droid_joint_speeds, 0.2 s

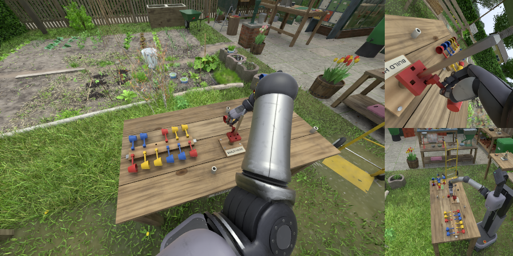R joints 131 42 -40 69 -136 81 30, 390 -473 127, 12 4 -99, 31 95 7, 1, tips 12 32 104, 20 45 106, 5 46 105, -8 37 47. Torso joints 757. Base. Head -33 50. Camera 115 -45 645, 54 -35 -77, -54 -84 0

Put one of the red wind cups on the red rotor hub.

[0.00, 0.04, 0.02, 0.04, 0.04, -0.06, -0.05, 1.00, 0.000, 0.000, 0.000, 0.000, 0.000, 0.000, 0.000, 0.000, 0.000, 0.000, 0.000, 0.000, 0.000, 0.000, 0.000, 0.00, 0.00, 0.00]
